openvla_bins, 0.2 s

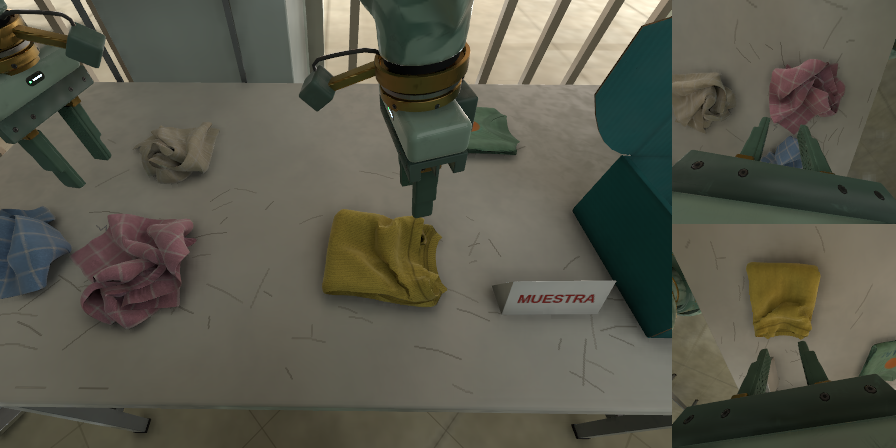R 89 -38 354, 17 60 78, -13 -77 62, 39. L -303 -73 379, 0 62 79, -19 77 -60, 40. Base. Head 0 52. Camera 410, 0 -62 -79

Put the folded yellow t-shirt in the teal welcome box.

121 128 129 130 145 146 91 121 128 128 128 122 120 92 128 128 128 128 128
